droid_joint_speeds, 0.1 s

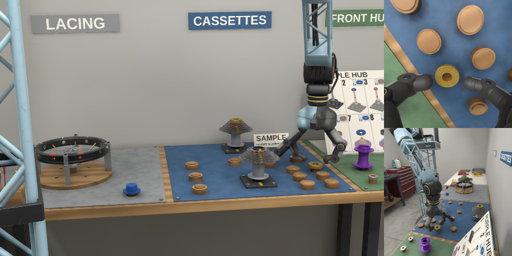R joints -6 92 31 62 -54 39 -86, 773 295 33, 0 0 -100, -74 67 0, 47, tips 0 -36 158, 30 125 157, 0 34 160, -30 117 164. Torso joints 927. Base. Camera -48 -920 489, 32 92 -24, 94 -33 -2

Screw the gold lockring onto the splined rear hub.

[-0.01, 0.03, -0.01, -0.04, 0.00, 0.00, -0.02, 0.69, 0.000, 0.000, 0.000, 0.000, 0.000, 0.000, 0.000, 0.000, 0.000, 0.000, 0.000, 0.000, -0.006, 0.000, 0.000, 0.00]
